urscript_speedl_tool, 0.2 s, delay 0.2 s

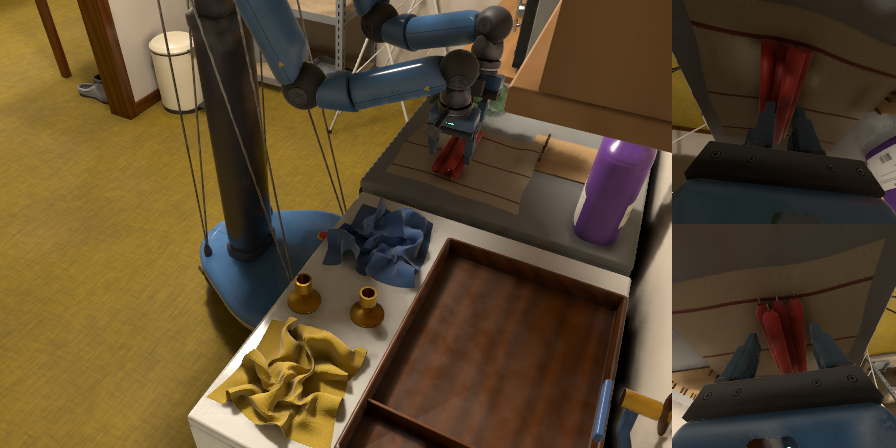R 257 714 1030, 9 98 19, -89 0 46, 70. L 309 694 1109, -12 97 -23, 89 0 -46, 26. Base. Camera 1610, 0 67 74, 100 0 0

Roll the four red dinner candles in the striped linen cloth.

speedl(in_tool([-0.016, 0.002, -0.072, 0.00, 0.00, 0.00]), a=5) # right
rq_move(65) # right
speedl(in_tool([-0.021, -0.001, -0.074, 0.00, 0.00, 0.00]), a=5) # left
rq_move(184) # left
set_base([0.000, 0.000, 0.00])
